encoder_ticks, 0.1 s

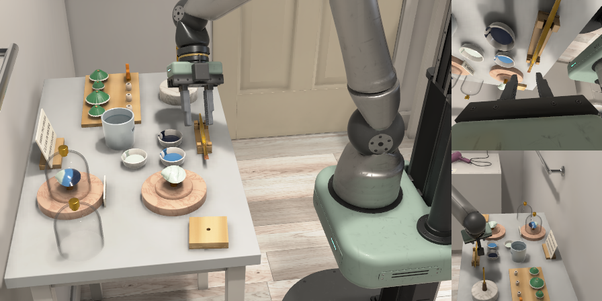R joints 9 12 -24 116 37 80 26, 405 -75 76, 0 62 -79, -97 -20 -16, 37. Torso joints 320. Camera 514 1023 777, -12 -81 -58, -99 14 1
2148,2183,1774,3363,2464,2956,2349,37,320

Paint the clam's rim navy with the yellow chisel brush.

2181,2217,1757,3354,2495,3006,2379,35,320
